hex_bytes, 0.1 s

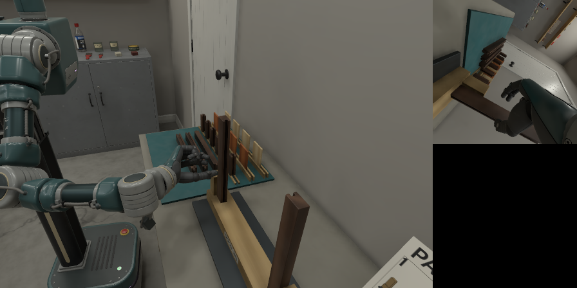R -16 398 560, 91 18 38, -39 1 92, 48, tips 15 15 124, 24 78 125, 6 78 126, -10 40 66, -21 39 59. Base. Camera 571, 1 51 86, 100 -1 0

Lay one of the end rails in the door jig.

7EF8037B18008008007EB800800800800800800800800800800800800800800800800800800
